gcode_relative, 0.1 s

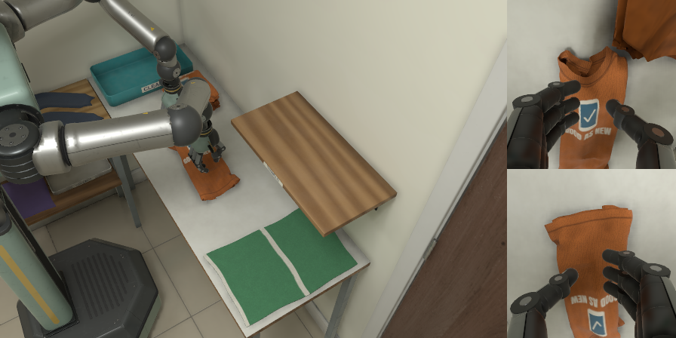R 556 -100 856, 4 -4 -100, -100 -3 -4, 30, tips 0 -26 145, 23 22 147, 0 22 147, -23 22 147. L 550 132 853, 4 -1 -100, 100 4 4, 32, tips 0 27 145, 23 -22 147, 0 -22 147, -23 -22 147. Base. Camera 175 -1086 2130, 30 54 -78, 88 -48 1

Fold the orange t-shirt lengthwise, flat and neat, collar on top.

T1 G91 G1 X3.3 Y0.7 Z-1.5 A0.0 B0.0 C0.0 S28.2
T1 M100 (thumb) 0.0 2.8 -0.2
T2 G91 G1 X2.9 Y2.4 Z-0.6 A0.0 B0.0 C0.0 S26.9
T2 M100 (thumb) 0.0 0.4 1.8
T2 M100 (index) 0.0 -3.8 0.8
T2 M100 (middle) 0.0 -3.0 1.0
T2 M100 (ring) 0.0 -3.1 1.0
